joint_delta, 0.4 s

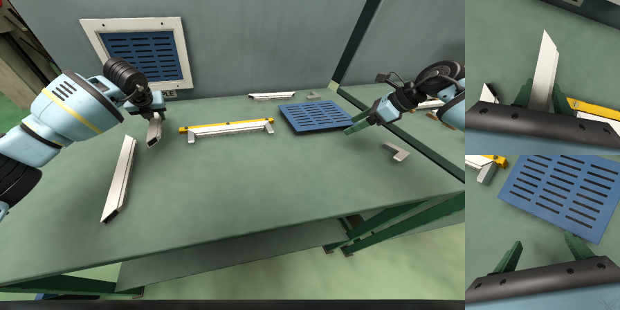R joints 118 55 -80 61 -74 74 -45, 666 -427 72, 33 38 -86, 75 -66 0, 84. L joints 108 34 -64 76 -128 85 49, 717 287 71, 49 12 -86, 25 -97 0, 38. Torso joints 352. Base. Head 0 47. Camera 212 0 403, 68 0 -73, 0 -100 0

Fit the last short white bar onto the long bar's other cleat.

R500499501496501501497500 L500500500501499501501490 B500499501
